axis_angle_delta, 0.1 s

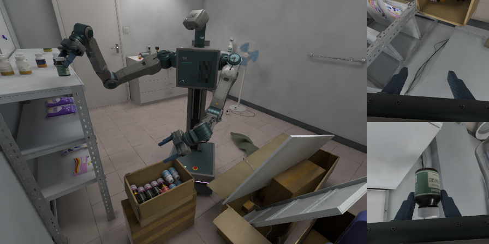R 635 -581 1192, 77 -14 -62, 20 98 2, 46. L 738 -83 845, 16 -82 -55, 76 46 -46, 76. Camera 1361 95 1354, -87 -13 -47, -16 99 3

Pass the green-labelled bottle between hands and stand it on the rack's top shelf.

right position: -3.2 -5.7 -1.5; rotation: -0.10 0.06 -0.99 6.0; gripper: 3.6
left position: 0.0 0.0 0.0
